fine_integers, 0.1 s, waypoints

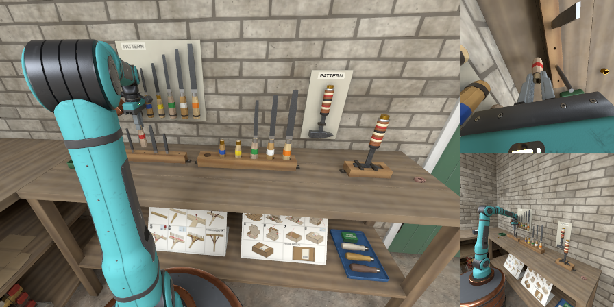R 696 -10 149, 0 0 -100, -92 40 0, 15. Camera -296 -140 507, 83 -26 -49, -31 -95 -1
69589,-969,14888,17221,-26254,8,1465

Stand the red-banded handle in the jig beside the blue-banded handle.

64597,-9857,20888,17238,-26322,-43,0
